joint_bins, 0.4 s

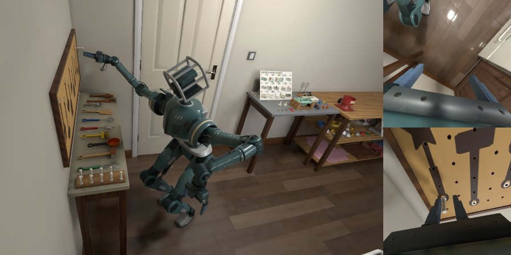R joints 148 106 -92 62 110 -42 -49, 320 -827 369, 91 -35 22, 35 93 0, 28. L joints 19 114 -27 114 109 -76 12, 317 471 58, 0 0 -100, 0 100 0, 110. Torso joints 239. Base. Camera 907 923 961, -61 -58 -54, -75 64 15

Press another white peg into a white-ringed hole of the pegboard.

85 161 141 222 75 129 221 65 128 128 128 128 128 128 128 255 128 128 128 128
